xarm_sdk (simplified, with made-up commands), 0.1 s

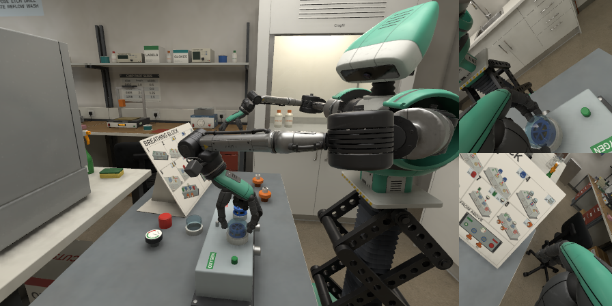R 544 -337 193, 0 0 -100, 100 0 0, 96, tips 15 -12 123, 21 106 124, 4 106 125, -13 107 122, -28 104 102. L 465 312 116, 1 2 -100, 100 4 1, 45, tips 14 -16 124, 25 -76 126, 6 -76 126, -10 -43 56, -22 -42 51. Base. Camera 433 799 438, 10 -95 -28, -99 -11 1
right.set_servo_cartesian([543.7, -337.0, 193.4, -180.0, 0.0, 90.0])
right.set_gripper_position(850)
right.move_thumb(15.0, -12.0, 123.1)
right.move_index(21.1, 105.7, 124.2)
right.move_middle(4.0, 106.3, 125.3)
right.move_ring(-12.5, 106.7, 121.6)
right.move_little(-28.1, 104.4, 102.2)
left.set_servo_cartesian([464.7, 311.9, 116.4, 179.6, -1.2, 92.1])
left.set_gripper_position(400)
left.move_thumb(14.3, -16.1, 124.3)
left.move_index(24.8, -76.4, 125.8)
left.move_middle(6.0, -76.0, 125.9)
left.move_ring(-10.1, -43.3, 55.8)
left.move_little(-21.8, -42.0, 51.2)
base.move(0.0, 0.0, 0.0)

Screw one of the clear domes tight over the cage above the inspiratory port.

right.set_servo_cartesian([543.9, -336.9, 193.4, -180.0, 0.0, 90.0])
right.move_thumb(14.9, -12.0, 123.1)
left.set_servo_cartesian([465.5, 312.0, 116.6, 179.4, -0.7, 119.6])
left.set_gripper_position(435)
left.move_thumb(14.8, -12.5, 124.3)
left.move_index(24.3, -78.9, 125.8)
left.move_middle(6.0, -78.5, 125.5)
left.move_ring(-10.4, -42.7, 56.0)
left.move_little(-21.1, -41.1, 52.0)
base.move(-0.1, 0.1, 0.0)
